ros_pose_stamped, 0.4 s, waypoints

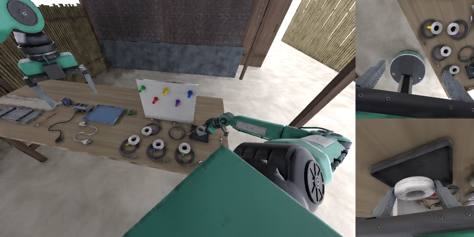R 426 -540 842, 56 24 -79, -40 92 0, 74. L 599 -5 1270, 0 0 -100, 0 -100 0, 110. Camera 117 -55 1495, 55 -46 -70, -64 -77 0
right_pose: {position: {x: 0.4262, y: -0.5404, z: 0.8420}, orientation: {x: -0.193, y: 0.927, z: 0.066, w: 0.313}}
right_gripper: {position: 0.0737}
left_pose: {position: {x: 0.5985, y: -0.0046, z: 1.2705}, orientation: {x: -1.000, y: 0.000, z: 0.001, w: 0.001}}
left_gripper: {position: 0.1100}

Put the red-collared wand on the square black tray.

right_pose: {position: {x: 0.4254, y: -0.5363, z: 0.8400}, orientation: {x: -0.193, y: 0.927, z: 0.067, w: 0.315}}
right_gripper: {position: 0.0639}
left_pose: {position: {x: 0.5985, y: -0.0046, z: 1.2704}, orientation: {x: -1.000, y: 0.000, z: 0.000, w: 0.000}}
